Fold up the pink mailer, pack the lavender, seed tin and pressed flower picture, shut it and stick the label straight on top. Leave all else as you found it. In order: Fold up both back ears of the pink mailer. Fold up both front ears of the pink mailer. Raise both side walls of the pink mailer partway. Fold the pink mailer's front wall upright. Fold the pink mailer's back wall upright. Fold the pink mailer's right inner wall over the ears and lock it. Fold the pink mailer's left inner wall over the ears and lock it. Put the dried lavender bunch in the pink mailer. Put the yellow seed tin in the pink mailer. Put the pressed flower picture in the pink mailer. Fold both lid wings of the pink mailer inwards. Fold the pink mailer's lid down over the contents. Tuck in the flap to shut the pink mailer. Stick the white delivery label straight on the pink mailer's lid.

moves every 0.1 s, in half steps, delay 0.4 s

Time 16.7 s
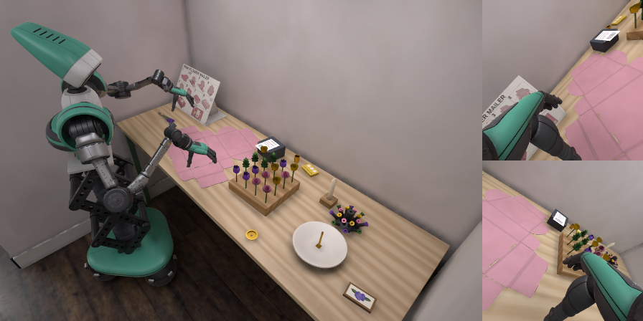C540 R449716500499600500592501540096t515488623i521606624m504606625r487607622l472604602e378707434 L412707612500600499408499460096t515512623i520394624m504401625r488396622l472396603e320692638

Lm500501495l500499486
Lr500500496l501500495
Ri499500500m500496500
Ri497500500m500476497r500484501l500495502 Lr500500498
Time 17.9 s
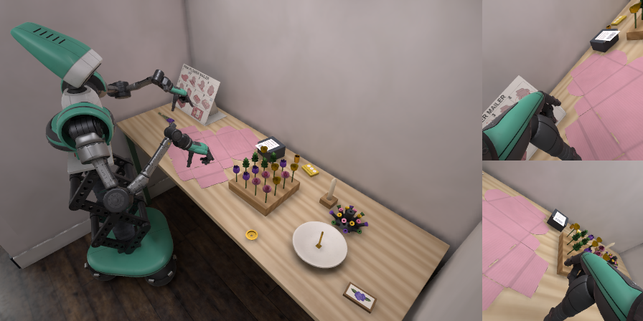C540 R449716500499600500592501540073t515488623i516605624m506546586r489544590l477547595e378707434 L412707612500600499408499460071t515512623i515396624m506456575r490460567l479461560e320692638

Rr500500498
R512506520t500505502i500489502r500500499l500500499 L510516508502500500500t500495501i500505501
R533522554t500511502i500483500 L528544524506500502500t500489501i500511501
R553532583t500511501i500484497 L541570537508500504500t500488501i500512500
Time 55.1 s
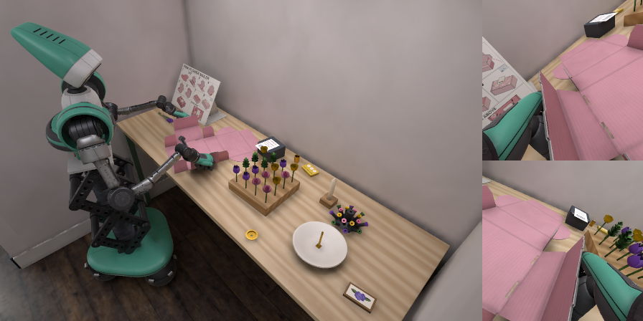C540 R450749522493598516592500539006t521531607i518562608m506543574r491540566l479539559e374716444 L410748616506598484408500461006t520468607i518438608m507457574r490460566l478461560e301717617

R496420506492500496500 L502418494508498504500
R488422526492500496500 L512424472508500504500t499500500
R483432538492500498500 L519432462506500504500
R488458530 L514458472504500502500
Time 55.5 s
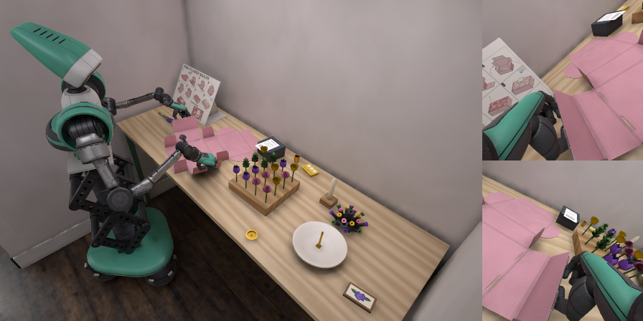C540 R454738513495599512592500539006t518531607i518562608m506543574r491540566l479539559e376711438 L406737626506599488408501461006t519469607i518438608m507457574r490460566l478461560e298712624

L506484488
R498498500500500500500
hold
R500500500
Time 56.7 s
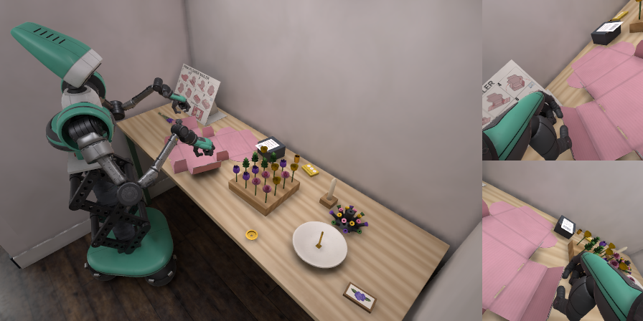C540 R452722519497600506592500539006t518531607i518562608m506543574r491540566l479539559e385709443 L409722620503600493408500461006t518468606i518438608m507457574r490460566l478461560e311715619

hold
hold
hold
Lt500502504i499496505m499500503r500500501
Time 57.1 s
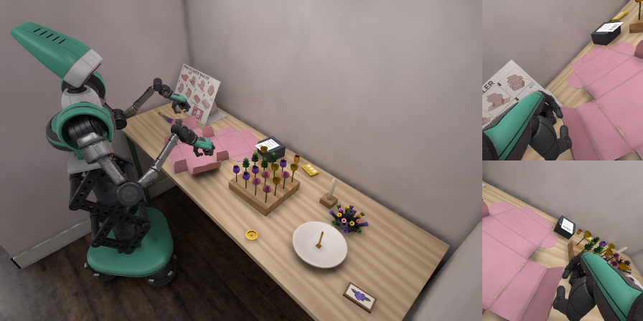C540 R452722519497600506592500539006t518531607i518562608m506543574r491540566l479539559e385708443 L409722620503600493408500461006t518468606i518438608m507457574r490460566l478461560e316722606

Lt500513513i499484515m499497518r500502510l500500502
Lt500528517i501468517m497478540r499492536l501501522
Lt499537512i503464510m497453546r497459554l498480545
Lt500530505i504474502m499441532r498440545l492446543
Lt498518500m500462511r499446520l492440522
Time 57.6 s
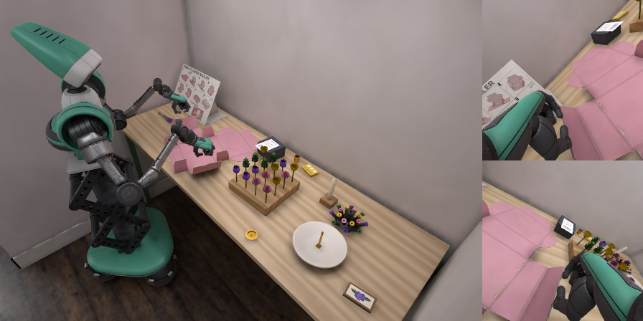C540 R452722519497600506592500539006t518531607i518562608m506543574r491540566l479539559e385708443 L409722620503600494408500461007t518469607i518437609m506457575r490460566l478461560e316722605

Li502496499m501478500l494455498
Lr500485497l500482494
hold
Rt500498503i499504505m500500503 Ll501498499
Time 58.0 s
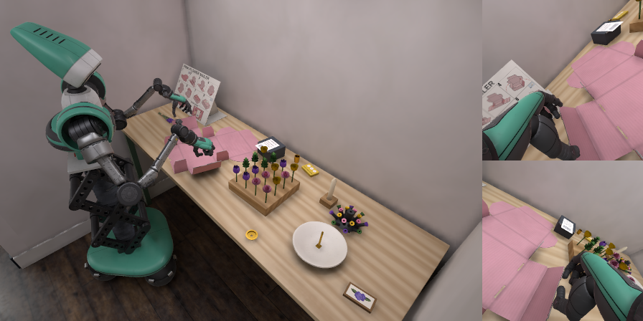C540 R452722519497600506592500539006t518531607i518562608m506543574r491540566l479539559e385708443 L409722620503600494408500461071t517500624i519402626m503427621r488441614l478455595e316722605

Rt500488513i499516515m499504520r500497509l500500502 Lr500498500l500497499
Rt500475517i501532517m498525542r498510538l501499523
Rt500464513i503536510m497549546r496544554l497520545
Rt498469505i504526502m499558530r496562544l491554543
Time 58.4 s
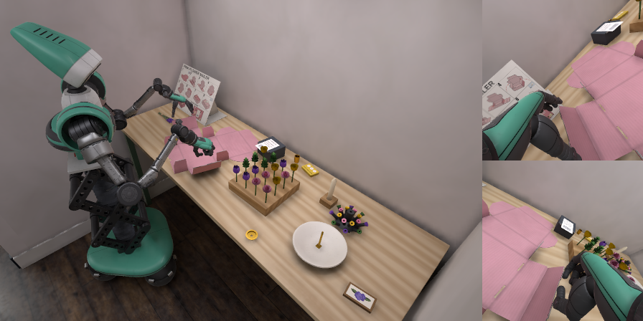C540 R452722519497600506592500539006t518531607i518562608m506543574r491540566l479539559e385708443 L409722620503600494408500461096t516512623i521394624m504394625r488395622l472398604e316722605

Rt498480500i503512499m500536510r499555519l491560522
Rt498492498i502504499m500520500r501527501l496545499
Rm500507499r501513498l501517494
Rl501509496
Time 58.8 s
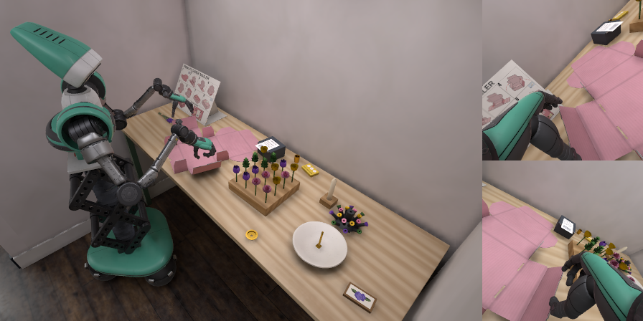C540 R452722519497600506592500539056t518508624i518593626m504564616r489548604l480538584e385708443 L409722620503600494408500461096t515512623i521394624m504394625r488393622l472397603e316722605

R498500502 L500500498500502500500t500494501i500502501m500503500r500502500l500502501
R490494514500498502500 L498498490502514500500t500488501i500507501m500508500r500508500l500507503
R480488528498496506500 L496496482504528498500t499485501i500511501m500512500r500512500l500510505
R471482536498494506500 L494494478506538498500t499487500i500513500m500512500r500512500l500511504
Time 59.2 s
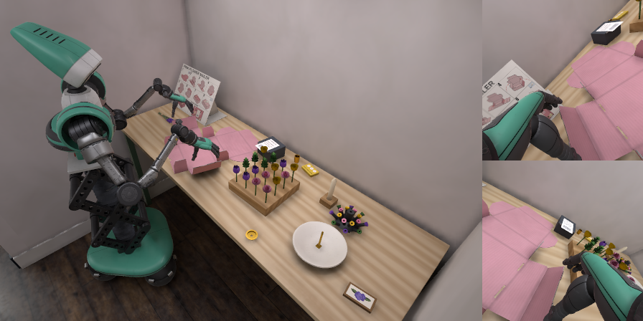C540 R452722519497600506592500539096t516488623i521604625m504603626r488601623l471599605e385708443 L409722620503600494408500461096t515512623i521394624m504394625r488393622l472397603e316722605

R471482538498492506500 L494494476508538496500t500488500i500512500m500512500r500512500l500513502
R471482538498492506500 L494494474508538496500t500487500i500512500m500512500r500512500l500511501
R471482540496494508500 L494494474506538496500t500485500i500512500m500512500r500512500l500511500
R471482538496494508500 L496492474506540498500i500512500m500512500r500512500l500504500e496498508
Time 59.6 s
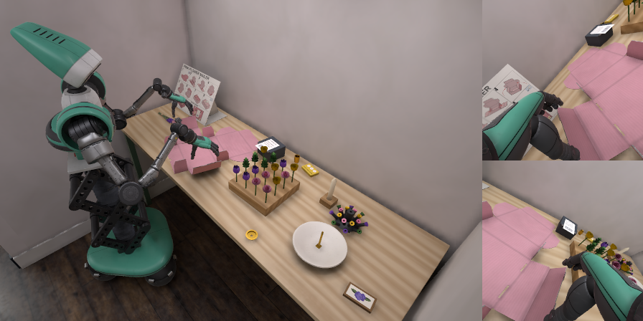C540 R450721521496600506592502540096t515488623i521603625m504606625r488607622l472604602e387709445 L408721618503600495405501470085t515501624i521402626m504401625r488401622l473406607e315722606

R471482538498494508500 L496494474506540498500t500497500i500511500m500512500r500512500l500504500
R471486538498494508500 L494496474508538496500t500498500i500505500m500505500r500505500l500503500
R471488538498494508500 L492498476508538496500t500498500i500504500m500504500r500504500
R469494536496492510500 L490498474508538494500t501493499i500503500m500501500r500502500
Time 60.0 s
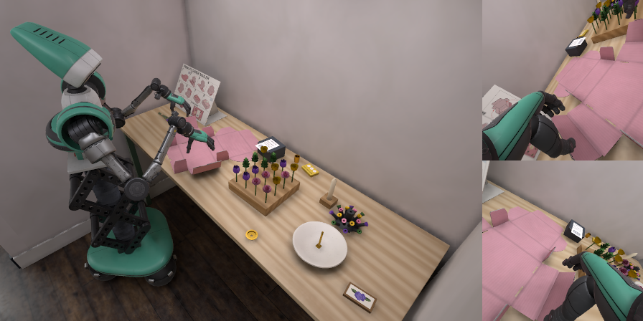C540 R444718529491600504589507545096t515488623i521603625m504606625r488607622l472604602e391709451 L407720613505600499400505497054t515485624i521417625m504416625r488416622l472420609e313721608

R468500534494492512500 L490500474510536492500t501500500i500502500
R470508530492494514500 L486504474514536492500t500496500i500503500m500502500
R472512524492496516500 L484508474514534490500t499502500i500499500m500501500
R474518520492496516500e510494516 L482512474516532488500i500499500
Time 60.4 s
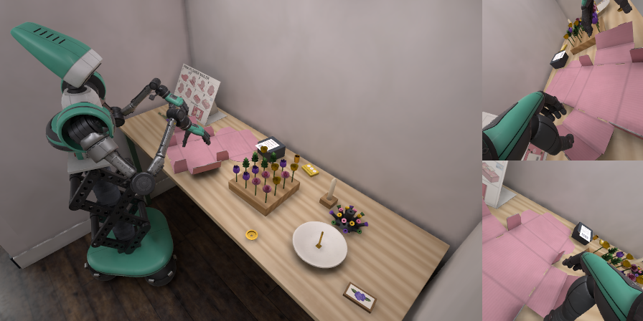C540 R438715537485599501587512548096t515488623i521603625m504606625r488607622l472604602e394709459 L406719608507600503403506524039t515480624i521427625m504426625r488426622l472425609e312720610

R474520518494496514500e516486504 L478516474518530486500t500502500
R474522516492496514500e518482500 L476518474520530484500
R476520516492498516500e518482502 L476522476520528482500
R476520516492498516500e518482504 L476522476522528480500
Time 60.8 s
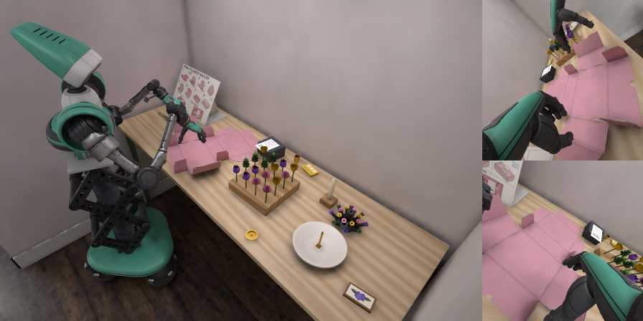C540 R431716543476597495583523551096t515488623i521603625m504606625r488607622l472604602e396709466 L404720603515598509413509549032t515476624i521430625m504428625r488428622l472425609e307720612

R476522516492498516500e518482504 L474524478522528480500
R474522516492496516500e516482506 L474524476522528482500
R476520516494496516500e516482508 L474524478520526482500
R476522516494496516500e516484508 L474524478520526482500
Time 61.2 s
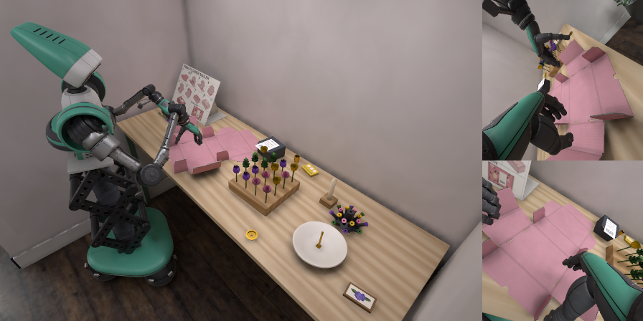C540 R426720547466593489578534552096t515488623i521603625m504606625r488607622l472604602e400705467 L400723598529594518426510567035t515478624i521428625m504428625r488428622l472425609e297720612

R476522516492496514500e516484510 L474524478520526480500
R476520516492498514500e514482514 L474524476522528480500
R476520516492498514500e512482514 L476524478520526482500
R484514510496498510500e508488508 L484516486514518488500
